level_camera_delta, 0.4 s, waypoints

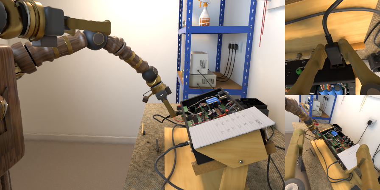R -123 -18 542, 59 7 80, 81 -1 -59, 100. L 138 342 1036, 50 86 -9, 6 7 100, 24. Camera 478, 0 24 97, 100 0 0

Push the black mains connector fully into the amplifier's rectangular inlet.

R500500500500500500500 L503499499500499499476
